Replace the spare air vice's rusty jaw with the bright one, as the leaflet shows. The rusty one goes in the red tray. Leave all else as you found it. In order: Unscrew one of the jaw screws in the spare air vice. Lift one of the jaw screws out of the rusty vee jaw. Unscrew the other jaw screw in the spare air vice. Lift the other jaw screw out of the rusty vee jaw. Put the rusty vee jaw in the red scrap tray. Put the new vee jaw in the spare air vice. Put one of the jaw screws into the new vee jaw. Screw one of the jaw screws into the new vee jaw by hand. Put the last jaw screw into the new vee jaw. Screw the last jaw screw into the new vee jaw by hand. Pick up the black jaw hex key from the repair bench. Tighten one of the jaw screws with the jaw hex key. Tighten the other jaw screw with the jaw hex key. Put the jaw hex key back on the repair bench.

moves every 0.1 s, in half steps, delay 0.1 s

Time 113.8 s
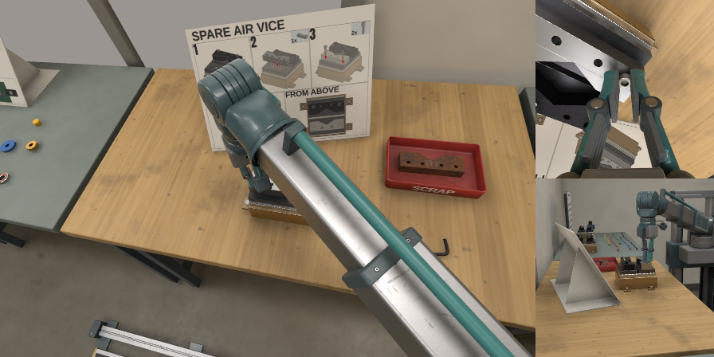C557 R477626331500600500404500471010e492575312

R500500500500638500500
R500500500500636500500
R500500500500636500500
R500500500500636500500
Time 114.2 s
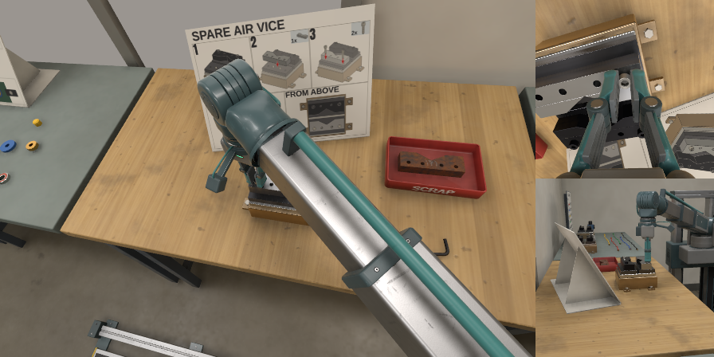C557 R477626331500600500414500551010e492575312

R500500500500636500500
R500500500500636500500
R500500500500636500500
R500500500500638500500
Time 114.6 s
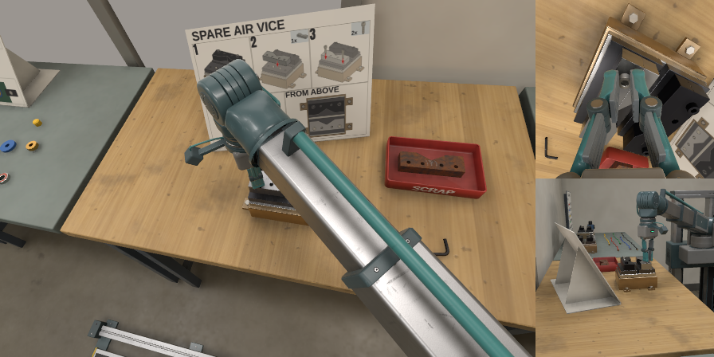C557 R477626331500600500480500598010e492575312

R500500500500630500500
R500500500500590500500
R500500500500546500500
hold
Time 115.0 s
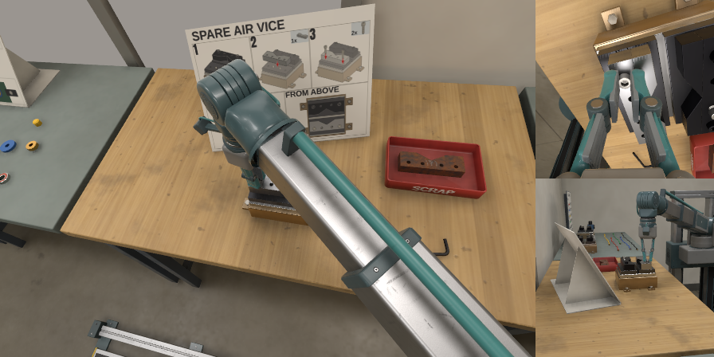C557 R477626331500600500546500589010e492575312

hold
hold
R500500500500504500510
R500500500500500500500
R500500500500462500500
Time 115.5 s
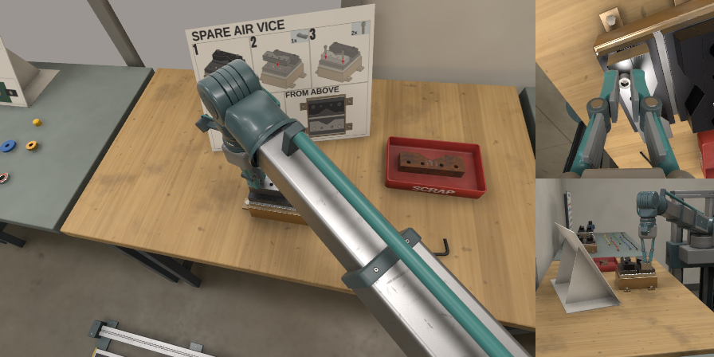C557 R477626331500600500550500587010e492575312

R500500500500418500500
R500500500500386500500
R500500500500376500500
R500500500500372500500
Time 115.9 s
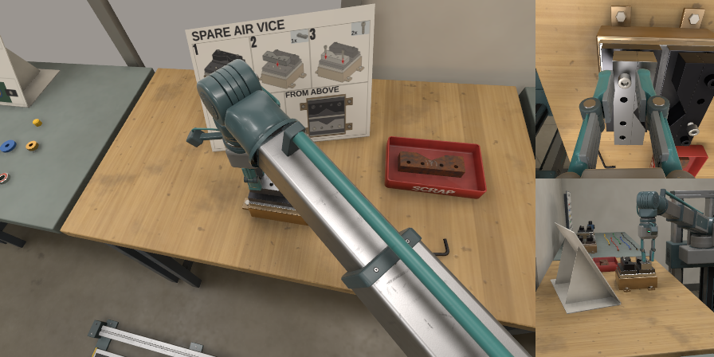C557 R477626331500600500504500600021e492575312

R500500500500372500500
R500500500500372500500
R500500500500372500500
R500500500500372500500
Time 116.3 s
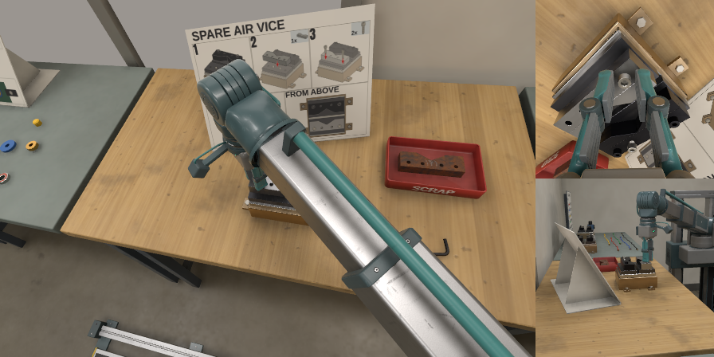C557 R477626331500600500433500574021e492575312

R500500500500372500500
R500500500500372500500
R500500500500372500500
R500500500500372500500
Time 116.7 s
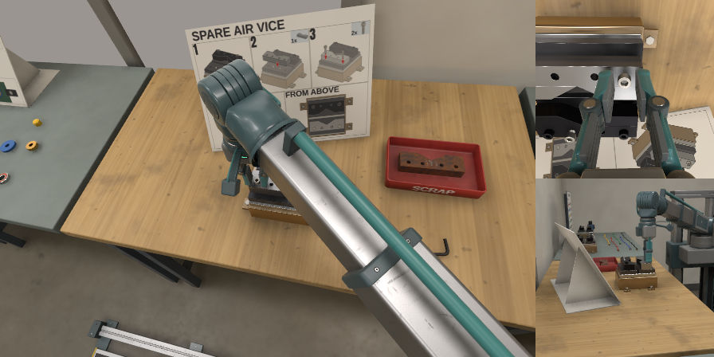C557 R477626331500600500400500506021e492575312

R500500500500372500500
R500500500500372500500
R500500500500372500500
R500500500500372500500
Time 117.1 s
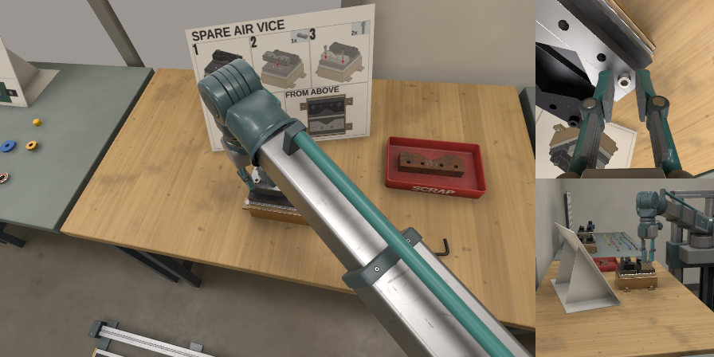C557 R477626331499600500425499434021e492575312

R500500500500372500500
R500500500500372500500
R500500500500372500500
R500500500500372500500
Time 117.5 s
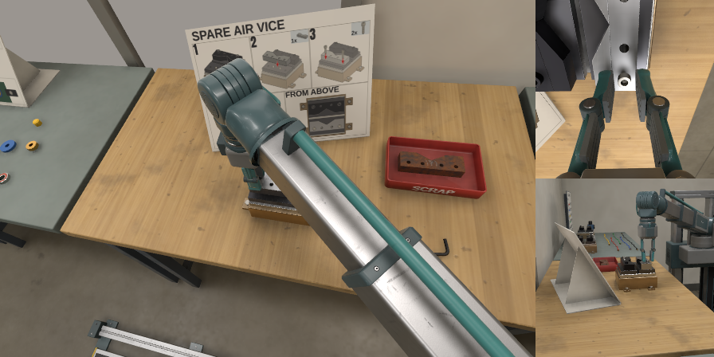C557 R477626331500600499492499400021e492575312

R500500500500372500500
R500500500500372500500
R500500500502372501500
R500500500502372501500
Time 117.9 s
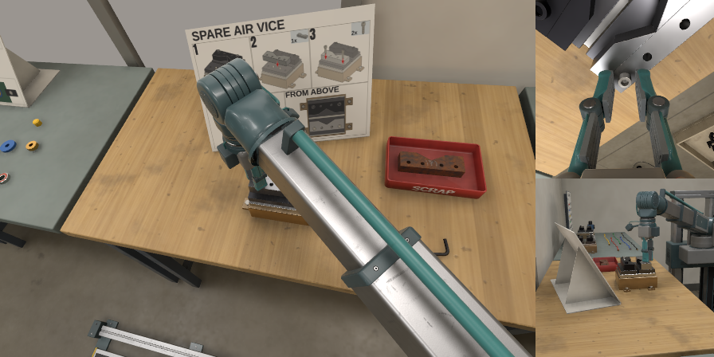C557 R477626331500600499565499424021e492575312

R500500500500372500500
R500500500500372500500
R500500500500380500479
R500500500500418500500
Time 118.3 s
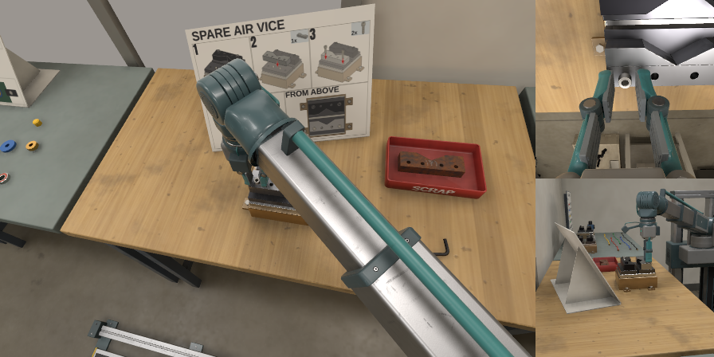C557 R477626331500600500600500500021e492575312

R500500500500470500500
R500500500500538500500
R500500500500592500500
R500502500500624500500
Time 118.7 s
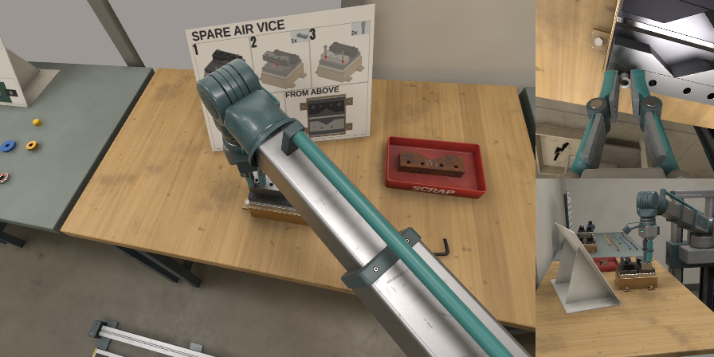C557 R477626331500600500600500502011e492575312

R500502500500634500500
R500500500500636500500
R500500500500636500500
R500500500500636500500
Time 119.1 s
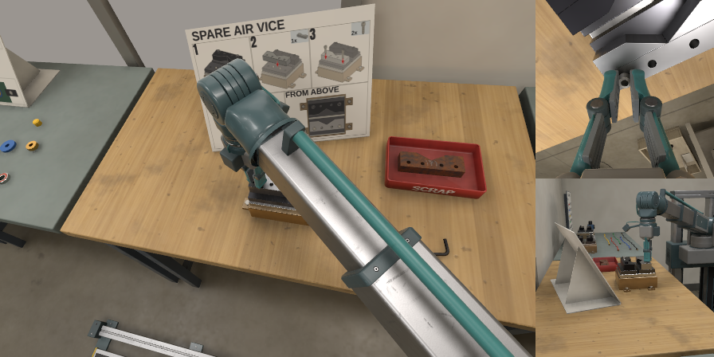C557 R477626331500600500563500422010e492575312

R500500500500636500500
R500500500500636500500
R500500500500636500500
R500500500500636500500
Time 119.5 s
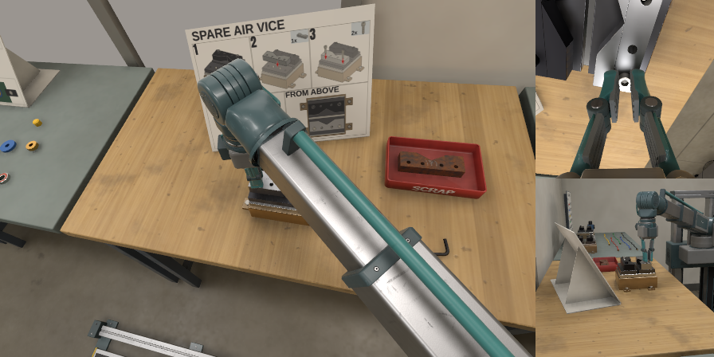C557 R477626331500600500496500400010e492575312

R500500500500638500500
R500500500500638500500
R500500500500636500500
R500502500500636500500
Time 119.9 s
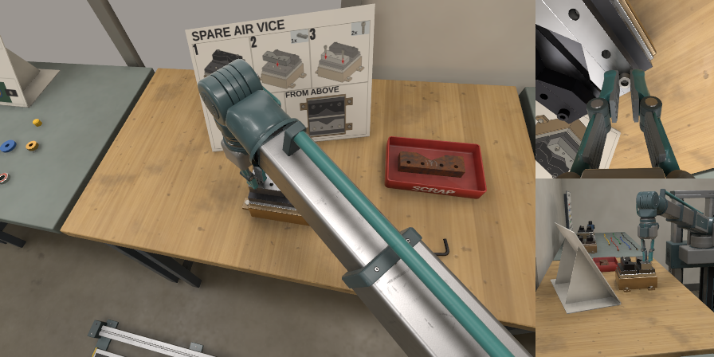C557 R477626331500600500423500436010e492575312

R500502500500636500500
R500500500500636500500
R500500500500636500500
R500500500500636500500
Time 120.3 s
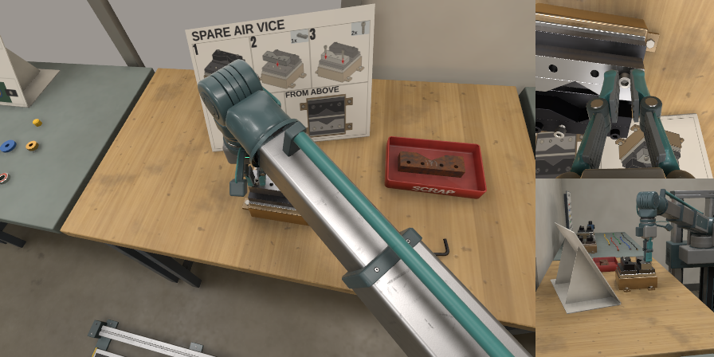C557 R477626331500600500401500512010e492575312

R500500500500638500500
R500500500500638500500
R500500500500636500500
R500500500500636500500
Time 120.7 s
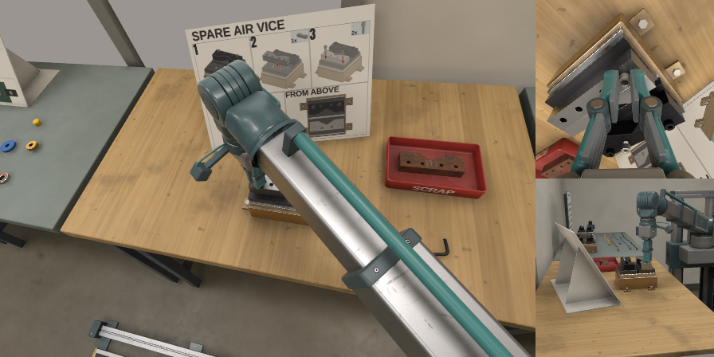C557 R477626331500600500443500582010e492575312

R500500500500636500500
R500502500500636500500
R500502500500628500500
R500500500500590500500
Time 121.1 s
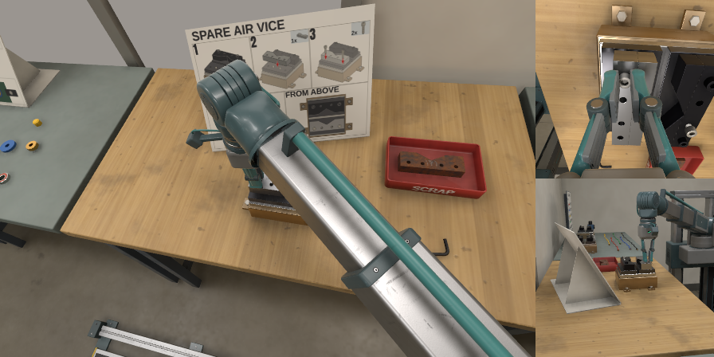C557 R477626331500600500521500598010e492575312

R500500500500548500500
hold
hold
hold
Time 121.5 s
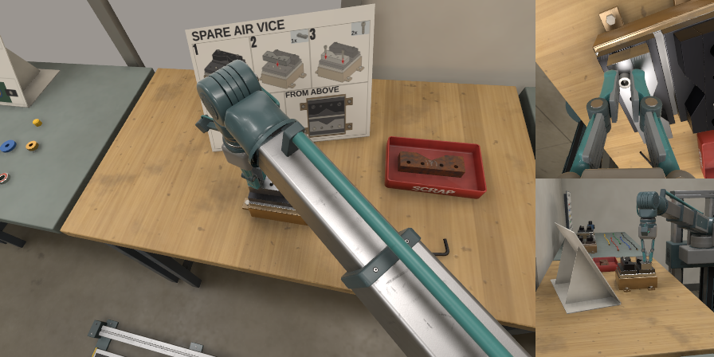C557 R477626331500600500549500587010e492575312

R500500500500502500510
R500500500500498500500
R500500500500462500500
R500502500500418500500
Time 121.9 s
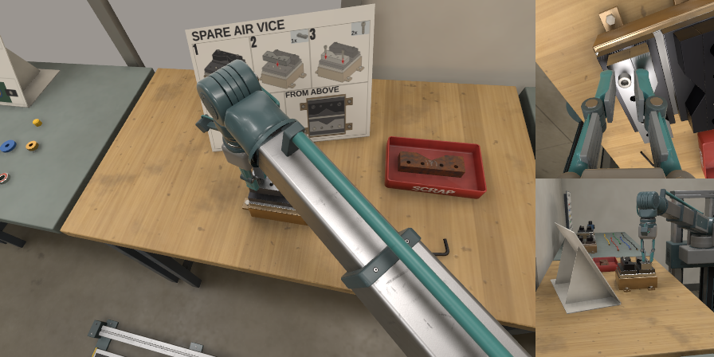C557 R477626331500600500548500587021e492575312

R500500500500386500500
R500500500500376500500
R500500500499374502500
R500500500499372502500
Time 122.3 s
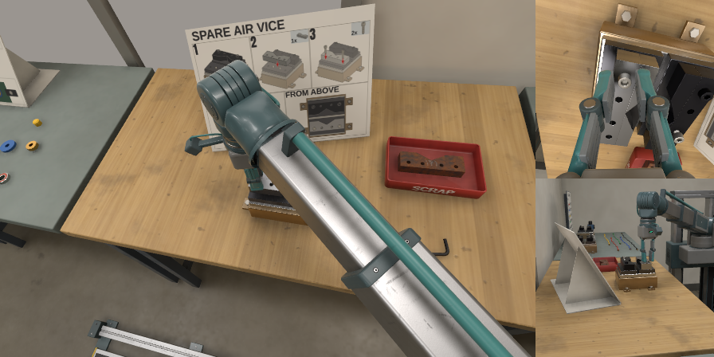C557 R477626331500600500485500599021e492575312

R500500500500372500500
R500500500500372500500
R500500500500372500500
R500500500500372500500
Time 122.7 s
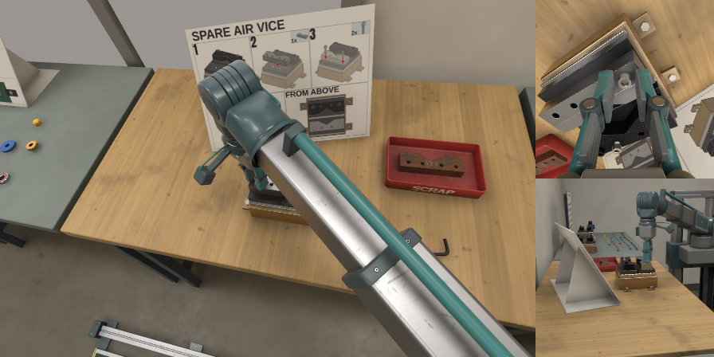C557 R477626331500600500420500560021e492575312

R500500500500372500500
R500500500500372500500
R500500500500372500500
R500500500500372500500
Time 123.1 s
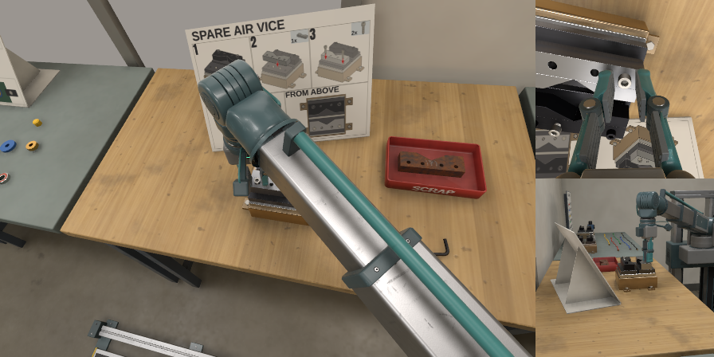C557 R477626331500600500401500487021e492575312

R500500500500372500500
R500500500500372500500
R500500500500372500500
R500500500500372500500
